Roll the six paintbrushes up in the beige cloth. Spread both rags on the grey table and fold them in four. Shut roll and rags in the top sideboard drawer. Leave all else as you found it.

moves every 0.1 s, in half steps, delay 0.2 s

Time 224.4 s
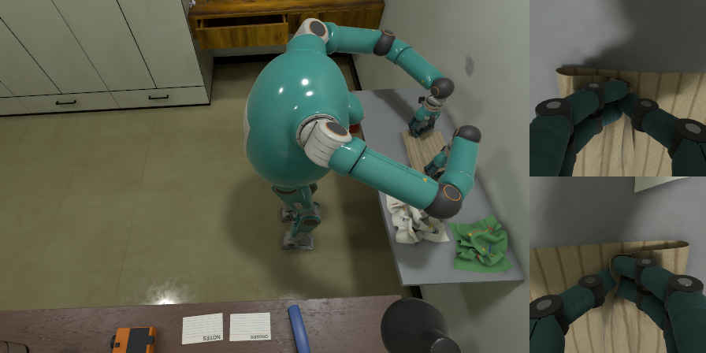C558 R649745398500600500400500498000t500491645i512505646m488505646e606677338 L647746452500600501600500502000t500509645i512500645m488497647e609685516

R508500502t500491500i500512500m500512501 L508500500t500509500i500484502m500486500
R508500500t500489501i500513501m500513501 L510500502t500511501i500483502m500485500
R510498498t500490502m500511502 L510500500i500488502
R512498500i500505501m500505501 L510498500t500504501i500495501
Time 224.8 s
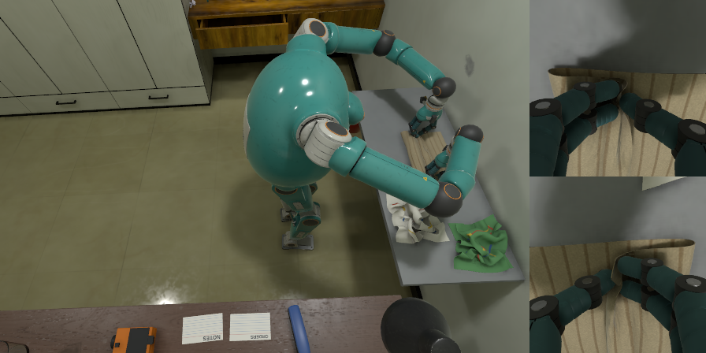C558 R651745398500600500400500498006t500488644i512511646m488511646e606677339 L649747452500600500600500502006t500513644i512490645m488490646e609685516

R510498500t500499500i500501500m500501500 L510498500m500498500
R510498500 L512498500
R510498500 L510498498
R510496500 L510498498
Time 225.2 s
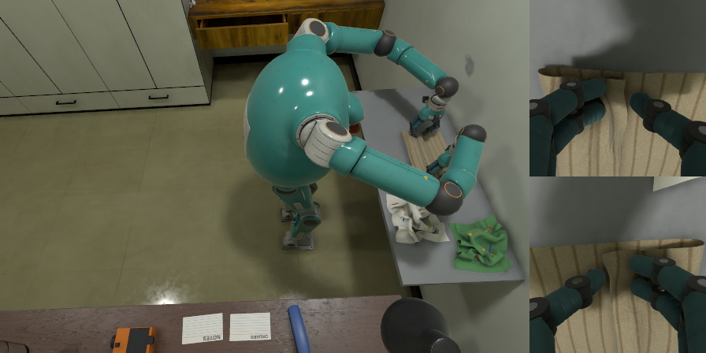C558 R653745398500600500400500498020t500481646i512518647m488518647e607677340 L651746452500600500600500502021t500519646i512482647m488482646e609684515

R508494500 L508496500
R506492502 L506492502
R506492502 L506490502
R506490500 L506490500
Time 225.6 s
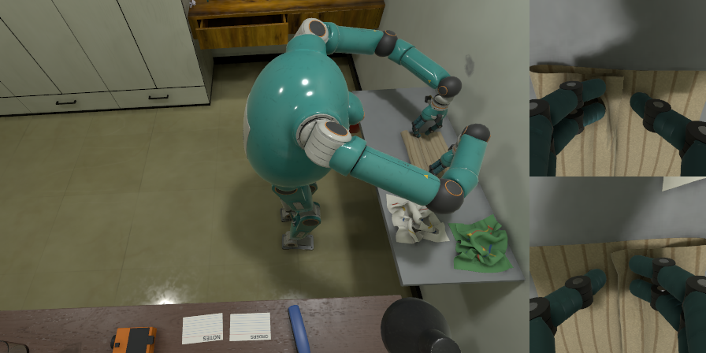C558 R655744398500600500400500498019t500481645i512518647m488518646e608676341 L653746452500600500600500502021t500519646i512482647m488482646e610684514

R504490498 L506490500
R504492498 L504490500
R504492500 L504490500
R504490500 L504492500
